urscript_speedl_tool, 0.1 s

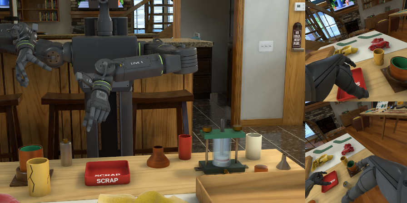R -385 157 1304, 73 62 -29, -57 31 -76, 81, tips 13 -10 103, 18 89 104, 3 90 105, -11 90 102, -24 88 86. L -204 299 1169, -37 91 -18, -33 5 94, 47, tips 12 2 105, 13 -80 106, 5 -36 62, -8 -34 55, -18 -33 48. Base. Camera 447, 0 19 98, 100 1 0

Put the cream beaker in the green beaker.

speedl(in_tool([0.000, 0.000, 0.000, 0.00, 0.00, 0.00]), a=5) # right
rq_move(0) # right
set_thumb([0.000, 0.000, 0.000]) # right
set_index([0.000, 0.000, 0.000]) # right
set_middle([0.000, 0.000, 0.000]) # right
set_ring([0.000, 0.000, 0.000]) # right
set_little([0.000, 0.000, 0.000]) # right
speedl(in_tool([-0.255, -0.039, -0.125, 0.33, 0.18, -0.52]), a=5) # left
rq_move(105) # left
set_thumb([0.000, 0.000, 0.000]) # left
set_index([0.000, 0.000, 0.000]) # left
set_middle([0.000, 0.000, 0.000]) # left
set_ring([0.000, 0.000, 0.000]) # left
set_little([0.010, 0.000, 0.016]) # left
set_base([0.000, 0.000, 0.00])
